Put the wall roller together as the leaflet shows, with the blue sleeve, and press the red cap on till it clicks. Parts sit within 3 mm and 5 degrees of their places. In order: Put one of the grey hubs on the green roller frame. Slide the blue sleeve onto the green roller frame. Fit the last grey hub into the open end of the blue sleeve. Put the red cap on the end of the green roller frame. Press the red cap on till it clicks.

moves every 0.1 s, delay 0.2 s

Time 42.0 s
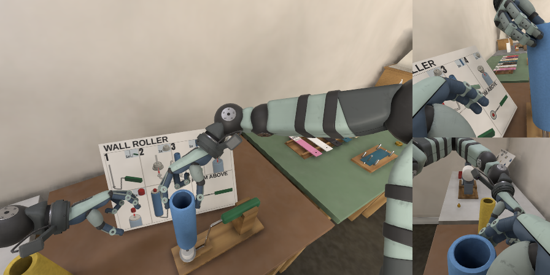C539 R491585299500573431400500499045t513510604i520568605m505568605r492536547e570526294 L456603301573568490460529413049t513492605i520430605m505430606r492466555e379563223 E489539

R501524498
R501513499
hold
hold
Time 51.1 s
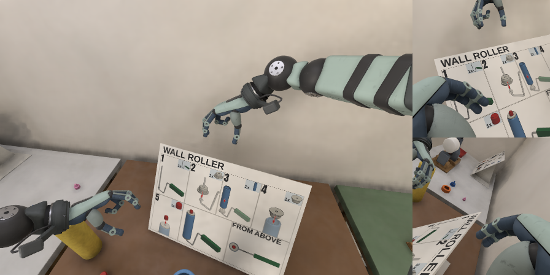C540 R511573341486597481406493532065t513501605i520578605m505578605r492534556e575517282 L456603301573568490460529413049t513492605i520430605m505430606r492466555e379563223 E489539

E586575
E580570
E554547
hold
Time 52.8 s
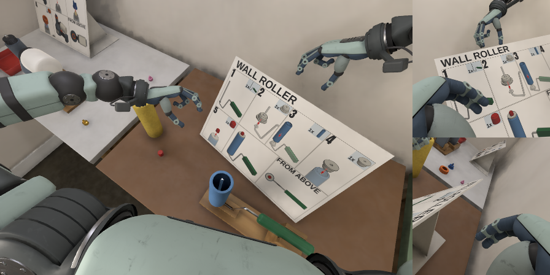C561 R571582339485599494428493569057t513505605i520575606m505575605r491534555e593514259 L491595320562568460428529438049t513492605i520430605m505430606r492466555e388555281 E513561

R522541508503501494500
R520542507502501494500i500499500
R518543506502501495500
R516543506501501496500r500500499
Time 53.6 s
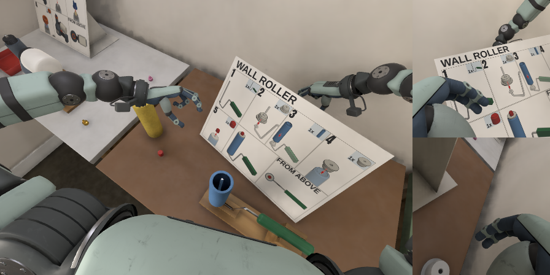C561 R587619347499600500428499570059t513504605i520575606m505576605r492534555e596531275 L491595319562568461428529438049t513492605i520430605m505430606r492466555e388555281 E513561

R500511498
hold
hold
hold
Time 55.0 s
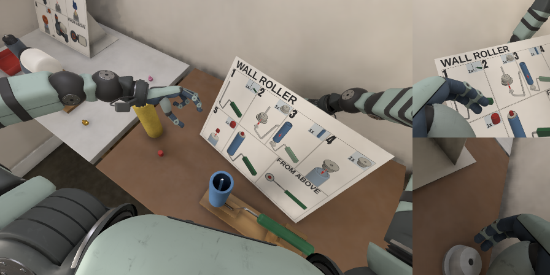C561 R586641350501600500429501570050t513508605i520571606m505570605r492534555e595546283 L491595319562568460428529438049t513492605i520430605m505430606r492466555e388555281 E513561

Rt500501500
Rt500501500
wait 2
Rt500503500i500497500m500496500
Rt500506500i500493500m500493500
Rt500509500i500491500m500490500
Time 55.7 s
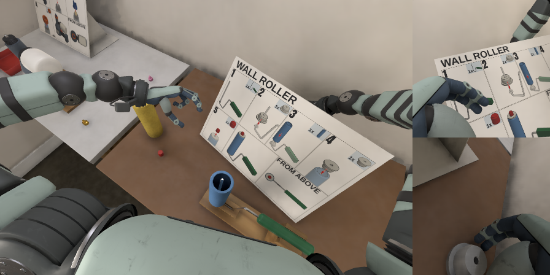C561 R586642350500600500429500570050t513508605i520571606m505571605r492534555e596547284 L491595319562568460428529438049t513492605i520430605m505430606r492466555e388555281 E513561

Rt500511500i500489500m500489500
Rt500510500i500495500m500495500
Rt500499500i500497500m500499500
Rt500504499i500497499m500497499
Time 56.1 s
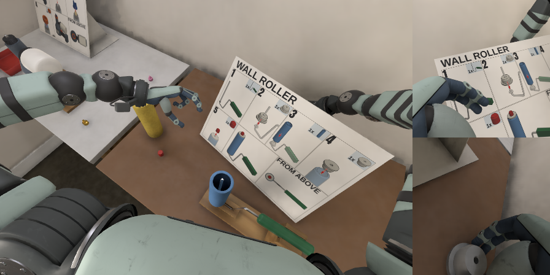C561 R586642350501600500429500570033t513516605i520562606m505561606r492534555e596547284 L491595319562568460428529438049t513492605i520430605m505430606r492466555e388555281 E513561

Rt501510498i500494499m500494498r500500498
Rt501516496i499493498m500493497
Rr500500497
R500493498t501516496i499492498m500492498
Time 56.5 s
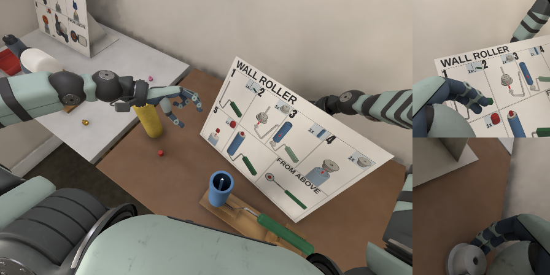C561 R586642350501600500429500570031t513516605i520560606m505560605r492534554e596547284 L491595319562568460428529438049t513492605i520430605m505430606r492466555e388555281 E513561

R500482499500500501500t501515497i499491498r500500498
R499470498500501502500r500500498
R498460496501502505500
R496455493500504507500r500500498
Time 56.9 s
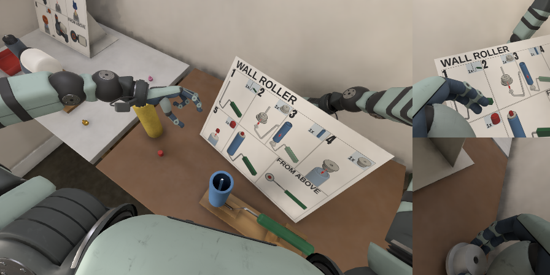C561 R585637350500600500429500570030t513517604i520560605m506559605r492534551e596545283 L491595319562568460428529438049t513492605i520430605m505430606r492466555e388555281 E513561

R494453492499505509500
R492451492497506511500r500501498
R491453493496507513500
R490454495495507514500
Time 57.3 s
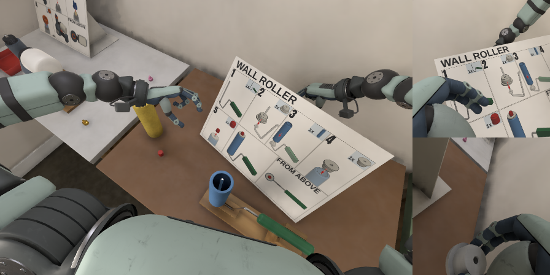C561 R583617347488599500434492575030t513517604i520560605m506559605r492534549e598533275 L491595319562568460428529438049t513492605i520430605m505430606r492466555e388555281 E513561

R490458497494507514500
R491460499494508514500r500501499
R491462500493508515500
R490465500492508514500
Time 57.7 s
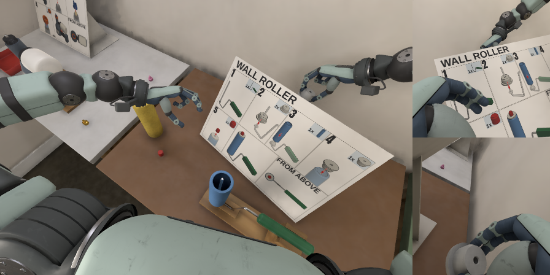C561 R578597345468594494445487583030t513517604i520560605m506559605r492535548e601527266 L491595320562568460428529438049t513492605i520430605m505430606r492466555e388555281 E513561

R490466500492508514500
R489466499492507514500
R488466498492507514500
R487467497492507513500
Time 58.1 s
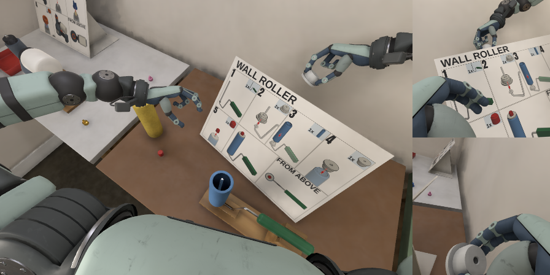C561 R573581345447584488459487590030t513517604i520560605m506559605r492536547e605527261 L491595320562568460428529438049t513492605i520430605m505430606r492466555e388555281 E513561

R487468495492506512500
R488472495493505511500
R491479496494504508500
R494487497496502505500
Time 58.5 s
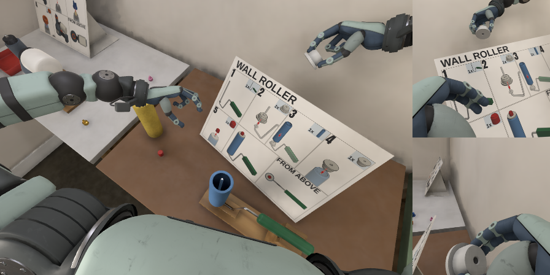C561 R567566344431571484470492595030t513517604i520560605m506559605r492536547e608526257 L491595320562568460428529438049t513492605i520430605m505430606r492466555e388555281 E513561

R498494498499501502500
hold
hold
hold
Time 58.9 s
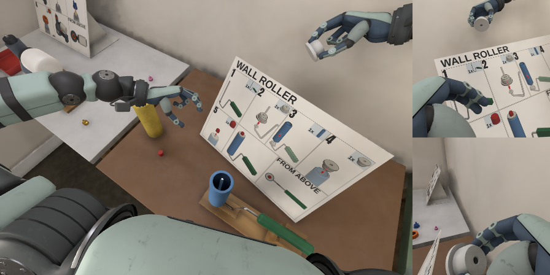C561 R565562343426565483473495596030t513517604i520560605m506559605r492536547e608526256 L491595320562568460428529438049t513492605i520430605m505430606r492466555e388555281 E513561

B497502498
B489506494
B477512488
B465518481
B457523476
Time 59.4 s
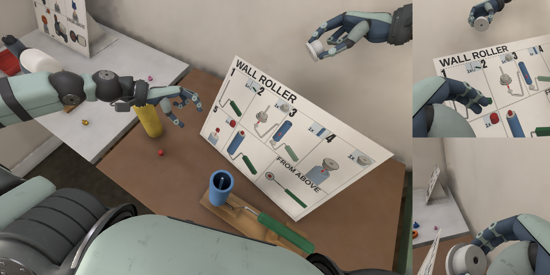C561 R564562343426565482473496596030t513517604i520560605m506559605r492536547e607526254 L491595319561568460427529438049t513492605i520430605m505430606r492466555e387555280 E513561

B451527473
R498500500 B447529472
B448529472
B452526473
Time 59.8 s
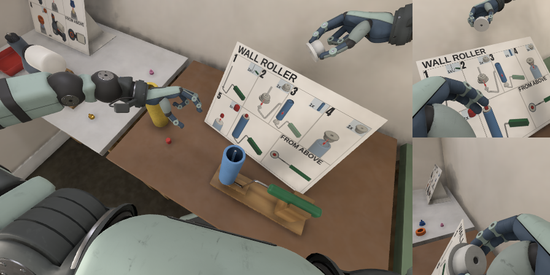C561 R564561343426565483473495596030t513517604i520560605m506559605r492536547e608526255 L491595319562568461428530438049t513492605i520430605m505430606r492466555e387555281 E513561

B458523476
B466518481
B475513487
B488506494
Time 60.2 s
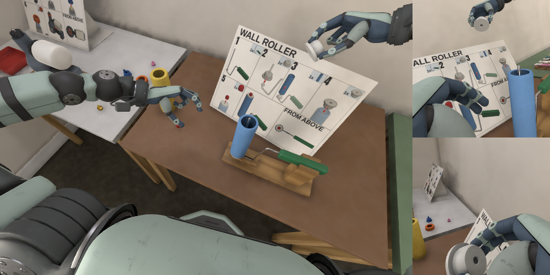C561 R565561344427566483473495596030t513517604i520560605m506559605r492536547e609526257 L492595320562568461428530438049t513492605i520430605m505430606r492466555e389555283 E513561

hold
hold
hold
hold
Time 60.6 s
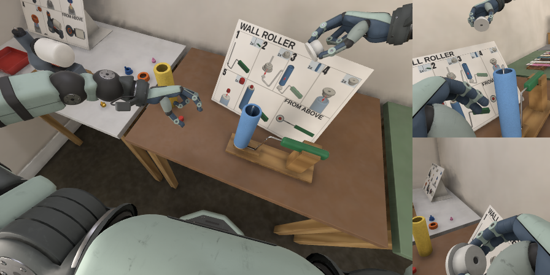C561 R565561344427566483473495596030t513517604i520560605m506559605r492536547e609526257 L492595320562568461428530438049t513492605i520430605m505430606r492466555e389555283 E513561

hold
hold
hold
hold
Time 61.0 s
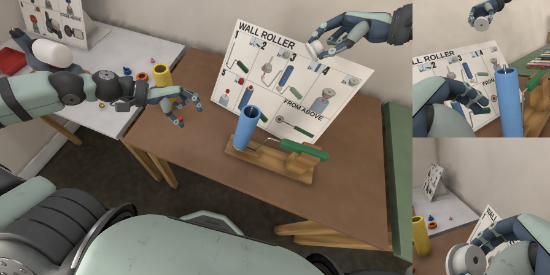C561 R564562343426565483473495596030t513517604i520560605m506559605r492536547e608526255 L491595319562568461428529438049t513492605i520430605m505430606r492466555e388555281 E513561

hold
R499499498 L500498499i500499500
R495500496498501503500 L503494501501499498500t500504500i500495500m500496500
R492503495496503506500 L506489503501498496500t500507500i500492500m500493500
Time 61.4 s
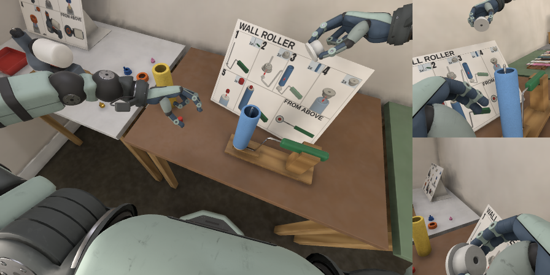C561 R565562343426565483473495596030t513517604i520560605m506559605r492536547e608526255 L491595320562568460428529438049t513492605i520430605m505430606r492466555e388555281 E513561

R489505495494504509500 L508485506502498494500i500494500
R486505494492505512500 L510482508503497492500
R486505493491506513500 L510482507502496491500
R486506493491506513500t502516497 L509482507503496490500
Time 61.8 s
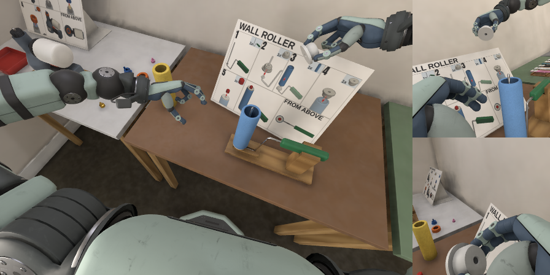C561 R561563342421558482477499597030t513517604i520560605m506559605r492536547e610527255 L494591322566565463431535437061t513497605i520424606m505424606r492466555e389554283 E513561

R486505493492506513500 L509483506503496490500
R487505493491506513500 L508483506503496490500
R488505493491506513500 L508483506503496490500
R487505493491507513500 L508484506502496491500
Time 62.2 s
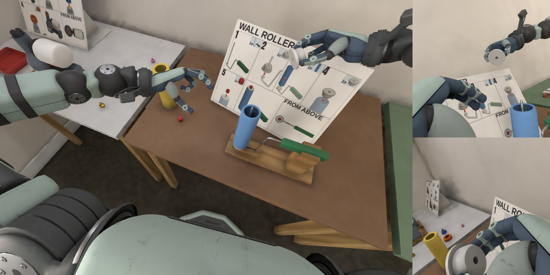C561 R554565339409539483485509598030t513517605i520560605m506559605r492536547e614531253 L498583326577556470440547435063t513499605i520423605m505423606r492466555e390554284 E513561

R487505493491507513500 L509484505502496491500
R487505493491506513500 L509484505503496490500
R487505493491506513500 L509485504503495490500
R487505492491506513500 L509486504503495490500
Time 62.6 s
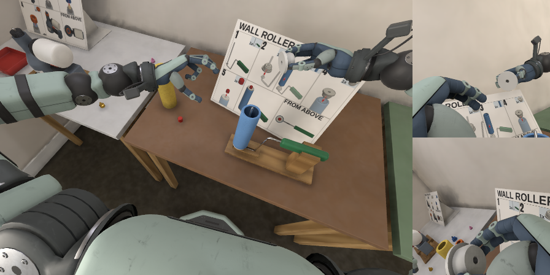C561 R549566337403520487492520598030t514517605i520560605m506559605r492536547e617535251 L502576328585547476450556434063t513499605i520423605m505423606r492466555e392554287 E513561

R486505491491506513500 L511487504502496491500
R485505491492507512500 L512488503502496491500
R485506491492507512500 L514491502503495491500
R485505491492505511500 L515495500502496492500
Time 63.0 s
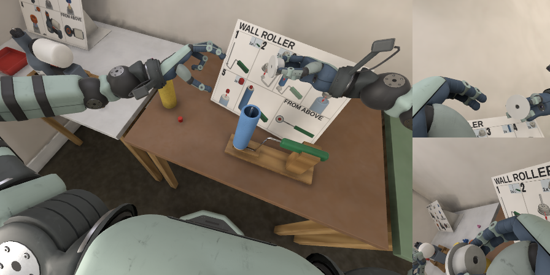C561 R542569334400497496495534594030t514517605i520560605m506559605r492536547e619540251 L507568332593534484465566433063t513499605i520423605m505423606r492466555e395554292 E513561

R487504492493504509500 L514498499502497494500
R491502494496503506500 L512500498501498496500
R495501496498502503500 L507500498
hold
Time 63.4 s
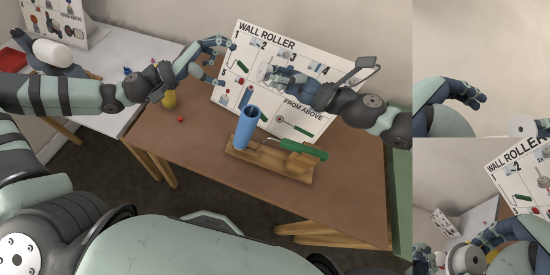C561 R536570331402481506497545589030t514517605i520560605m506559605r492536547e620543252 L513566333597523491477572434063t513499605i520423605m505423606r492466555e401555299 E513561

hold
hold
hold
L507501498
